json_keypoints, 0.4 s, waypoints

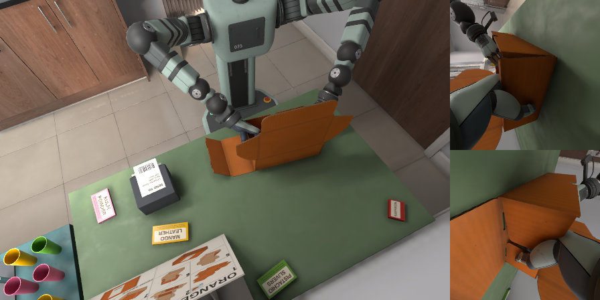R 586 -116 33, 78 -10 -62, 9 99 -5, 0, tips 9 32 104, 18 41 105, 2 42 104, -10 41 103. L 574 104 32, 58 0 -82, 1 100 0, 9, tips 11 -30 104, 17 -51 103, 3 -51 105, -10 -51 102. Base. Camera 1024 -251 821, -51 5 -86, 24 97 -9
{"right": {"points": [492.7, -103.6, 107.4, 585.3, -125.7, 33.6, 587.1, -105.8, 32.6], "thumb": [9.1, 32.3, 104.1], "index": [17.8, 41.3, 104.8], "middle": [2.1, 41.6, 104.3], "ring": [-10.0, 41.3, 103.0]}, "left": {"points": [505.0, 104.6, 129.8, 574.4, 118.5, 31.8, 574.2, 90.0, 31.8], "thumb": [10.6, -30.2, 104.3], "index": [16.8, -51.4, 103.3], "middle": [3.4, -51.5, 104.7], "ring": [-10.1, -51.5, 101.9]}, "base": [0.0, 0.0, 0.000]}

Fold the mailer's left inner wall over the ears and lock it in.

{"right": {"points": [492.1, -106.3, 94.9, 586.1, -128.6, 23.1, 587.8, -108.7, 22.0], "thumb": [18.5, 72.2, 77.6], "index": [15.0, 19.0, 91.1], "middle": [4.7, 31.0, 97.7], "ring": [-9.2, 34.7, 99.4]}, "left": {"points": [506.0, 105.6, 129.1, 575.9, 121.2, 31.4, 575.6, 87.6, 31.6], "thumb": [10.5, -27.1, 104.1], "index": [16.8, -54.2, 103.4], "middle": [3.4, -54.3, 104.8], "ring": [-10.1, -53.9, 101.9]}, "base": [0.5, 0.7, 0.000]}
